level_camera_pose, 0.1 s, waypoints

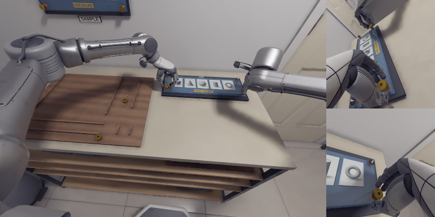R 405 456 536, 1 100 -1, 58 0 81, 29, tips 15 28 134, 26 74 135, 7 74 135, -11 43 71. L 18 458 570, -1 100 -1, -100 -2 -6, 30, tips 15 -28 134, 26 -74 135, 6 -73 136, -11 -44 71. Base. Camera 507, 0 75 66, 100 0 0
R601614384501600499558500581029t500500500i500500500m500500500r500500500 L505615392499600499400498494030t500500500i500500500m500500500r500500500 B500500500

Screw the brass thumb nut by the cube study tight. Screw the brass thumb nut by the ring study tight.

R601614384500600500496500600029t500501500i500501500r500500499 L505615392500600499425499434028t500499500 B500500501
